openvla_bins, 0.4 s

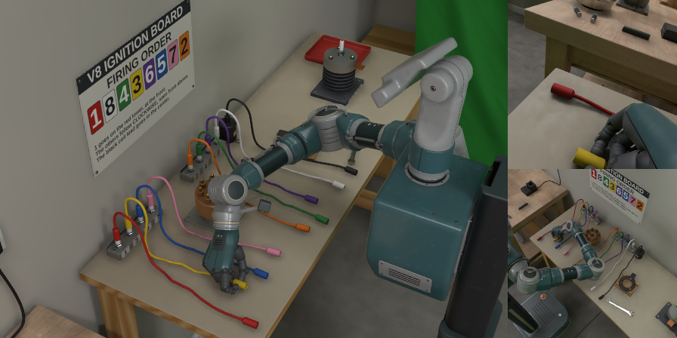R -34 267 1567, 32 83 46, -47 56 -68, 2, tips 18 34 106, 18 58 107, 6 44 64, -10 41 57, -22 41 51. Base. Camera 1209, 0 -77 -64

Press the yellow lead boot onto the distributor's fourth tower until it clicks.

126 96 119 133 103 147 0 128 128 128 128 129 129 128 128 128 128 128 128 128 129 128 128 128 128
